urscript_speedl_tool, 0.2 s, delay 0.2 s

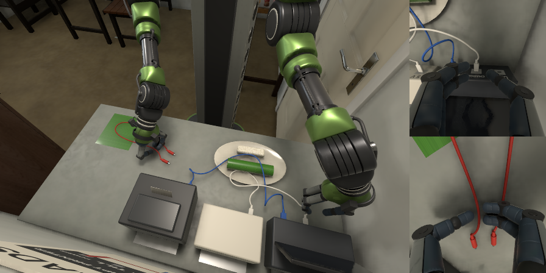R -190 636 360, 0 100 0, 55 0 84, 12, tips 0 -14 128, 12 15 130, -12 15 130. L 299 530 124, -6 99 -9, 95 3 -30, 28, tips 0 24 146, 12 -22 146, -12 -22 147. Base. Camera 635, 0 83 55, 100 0 0

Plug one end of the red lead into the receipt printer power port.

speedl(in_tool([0.000, 0.000, 0.000, 0.00, 0.00, 0.00]), a=5) # right
rq_move(250) # right
set_thumb([0.000, 0.008, 0.003]) # right
set_index([0.000, -0.008, 0.001]) # right
set_middle([0.000, -0.008, 0.001]) # right
speedl(in_tool([0.000, 0.000, 0.000, 0.00, 0.00, 0.00]), a=5) # left
rq_move(197) # left
set_thumb([0.000, 0.000, 0.000]) # left
set_index([0.000, 0.000, 0.000]) # left
set_middle([0.000, 0.000, 0.000]) # left
set_base([0.000, 0.000, 0.00])
